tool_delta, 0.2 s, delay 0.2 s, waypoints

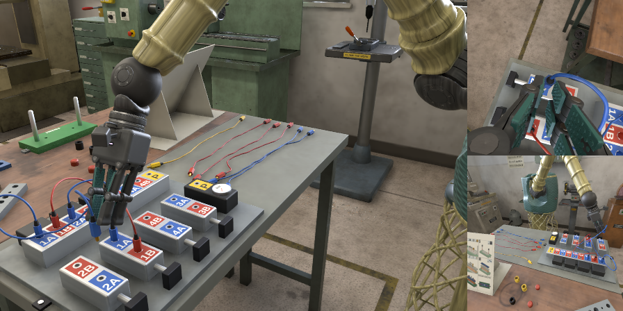R -221 375 581, -22 87 -45, -86 5 52, 14. Camera 548, 0 42 91, 100 1 0

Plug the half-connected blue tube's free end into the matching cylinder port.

R474503554500501500486
